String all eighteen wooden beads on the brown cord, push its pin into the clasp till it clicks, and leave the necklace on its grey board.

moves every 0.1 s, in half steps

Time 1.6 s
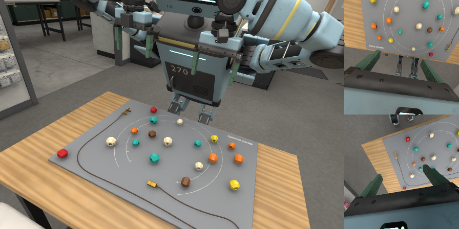C534 R471556417500600501589500455110e417519468 L537559390500600500410500545110e611524379

hold
B501499496
B503497484
B506494469
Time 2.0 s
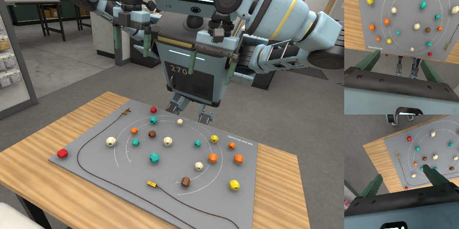C534 R468556419500600501588500452110e416519471 L533559390500600500412500547110e608524378

B509492454
B511489443
B513488435
B513487431
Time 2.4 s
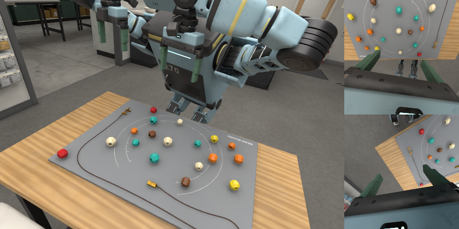C534 R448556432501600501577500437110e407519490 L506559391500600500422500562110e581524367

B513487430
B513487433
B512488439
B510490449
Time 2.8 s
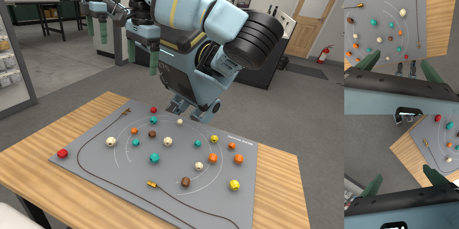C534 R429556450501600501564500423110e400519516 L479559399500600500436500577110e546524360

B507493461
B504496476
hold
hold
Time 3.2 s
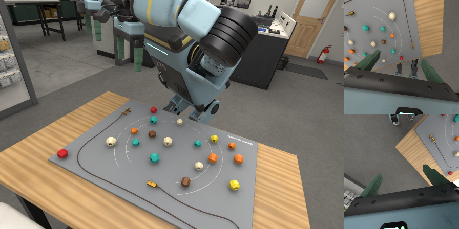C534 R424556456501600501559500419110e400519526 L471559402500600500440500580110e532523359

hold
hold
hold
L504504522520486503460
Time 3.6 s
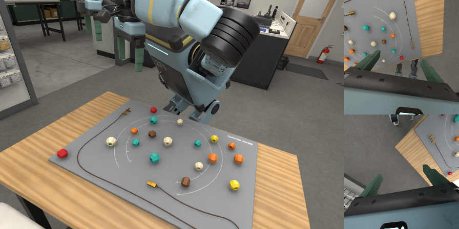C534 R424556456501600501559500419110e400519526 L471559403500600501439499579110e532524359

L508506546544470503460
L510496562563456503460
L505482573576446498460e552540479
L500464570581440494470
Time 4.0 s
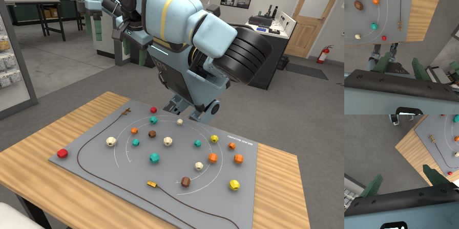C534 R424556456501600501559500419110e400519526 L473558416491588547417468545053e540531355

L492448560581438487500
L484434544580440481500
L475426530582442479500
L468420512580444475500e545526496
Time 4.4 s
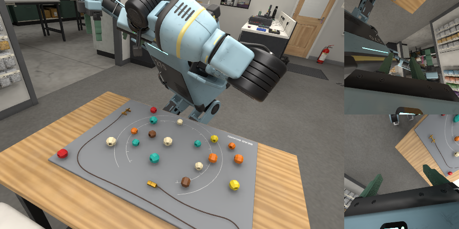C534 R424556456501600501559500419110e400519526 L469543425471551581405473484044e551539352

L464416494581446470500e542520499
L457416475580448469500e538522499
L453422458581450466500e534520500
L450428439583452465500
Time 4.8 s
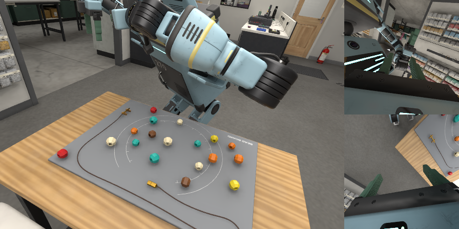C534 R424556456501600501559500419110e400519526 L460526419446510584418519445044e558543352

L447436426583454465500
L446448411585456465500
L448460400585458465500
L450474386585460465500
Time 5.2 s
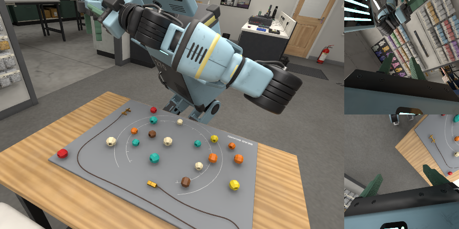C534 R424556456501600501559500419110e400519526 L448515399421482559449573454044e563547352

L452490381585462465500
L455506376585462465500
L458520373586462466500
L463538371586460468500
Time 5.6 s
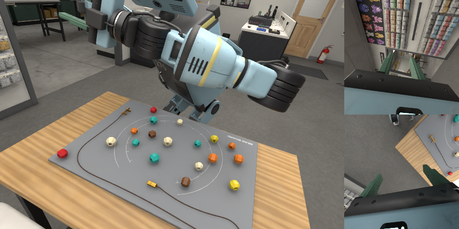C534 R424556456501600501559500419110e400519526 L438517372404480520480598503044e565546353

L467556376586460468500
L473570380586460468500
L480582388585460469500
L486596399585458469500
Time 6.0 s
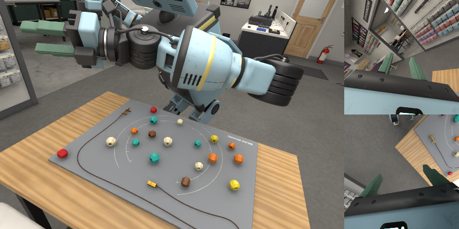C534 R424556456501600501559500419110e400519526 L432533346401503484493580560044e563543353

L492608407584456467500
L497618422582454468500
L503624439579452467500
L508626457579450465500e450488497
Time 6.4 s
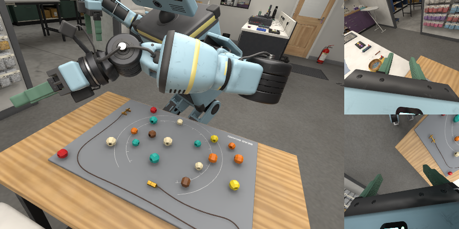C534 R425556456501600501559500419110e400519526 L432560330416544466480533592044e556542352

L510628475576446464500e438484499
L511622496571444461500e428488501
L511620513570444457500e416496503
L507612536566442454500e401500509
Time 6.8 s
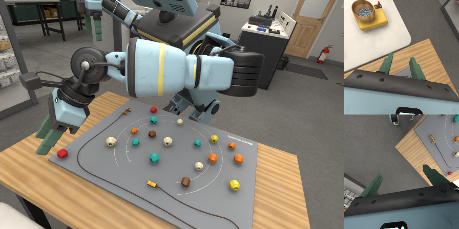C534 R425556456501600501559500419110e400519526 L434587330450582473445493583044e540539352

L502604557561442450500e387502518
L487594579553444447500
L474582591543450448500
L469564579529466462500
